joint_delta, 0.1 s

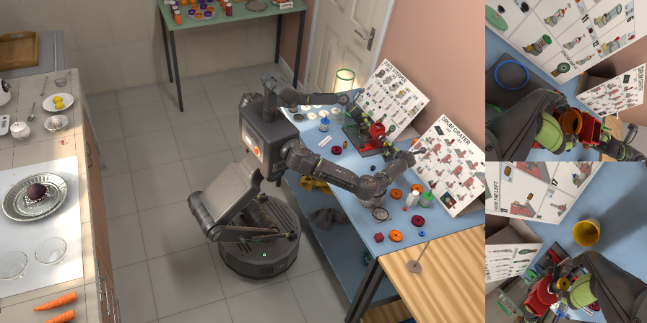R joints 76 58 -78 72 -47 61 -87, 590 -251 112, 20 98 0, 23 -4 -97, 19, tips 15 27 125, 23 60 125, 5 60 125, -10 43 56, -22 42 51. L joints 67 12 -61 60 101 -45 78, 617 -116 115, -20 -98 -2, -73 13 67, 50, tips 15 -15 124, 24 -79 126, 7 -80 125, -10 -43 56, -22 -42 51. Torso joints 265. Base. Camera -804 -1212 1569, 34 60 -72, 87 -49 0

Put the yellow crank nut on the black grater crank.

R505498495512488486517485t500516496i500496499m500491496r500500500l500500500 L500499500500500501500485t502464490i498519497m499518495r500501500l501500500
